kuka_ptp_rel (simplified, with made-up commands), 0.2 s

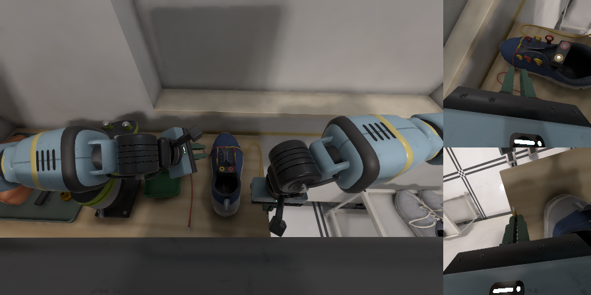R joints 106 36 -105 132 -106 79 -79, 319 -123 872, -1 0 -100, 5 100 0, 4. L joints 89 43 -87 129 -145 60 11, 458 56 926, 52 -47 -71, -85 -25 -46, 14. Torso joints 446. Base. Head 0 54. Camera 164 0 1350, 59 0 -81, 0 -100 0

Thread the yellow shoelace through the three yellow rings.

R: PTP_REL {A1 1.79, A2 0.29, A3 2.79, A4 -3.16, A5 4.18, A6 1.51, A7 2.95}
R: GRIP(0.0)
L: PTP_REL {A1 0.03, A2 -0.45, A3 0.02, A4 -0.55, A5 0.54, A6 -0.03, A7 -0.11}
